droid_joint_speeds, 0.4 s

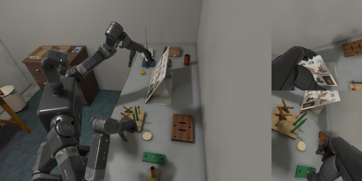R joints 50 68 -8 137 88 -91 7, 363 -260 199, 15 -11 -98, 70 72 2, 36, tips 15 11 125, 15 80 125, 6 44 75, -10 40 67, -21 39 60. L joints 120 10 -57 77 68 -115 58, 504 25 422, 0 0 -100, -100 0 0, 96, tips 15 12 123, 21 -106 124, 4 -106 125, -13 -107 122, -28 -104 102. Torso joints 212. Base. Camera 375 -771 925, 8 75 -66, 97 -20 -12

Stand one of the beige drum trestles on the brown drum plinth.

[0.61, -0.77, -0.82, 0.14, -0.47, -0.31, 0.46, 0.85, 0.000, 0.024, 0.000, 0.000, -0.020, 0.001, 0.000, 0.000, 0.000, 0.000, 0.000, 0.000, 0.000, 0.000, 0.000, 0.01, 0.00, 0.00, 0.00, 0.00, -0.01, 0.00, 0.00, 0.000, 0.000, 0.000, 0.000, 0.000, 0.000, 0.000, 0.000, 0.000, 0.000, 0.000, 0.000, 0.000, 0.000, 0.000, -0.003, 0.000, 0.000, 0.000]
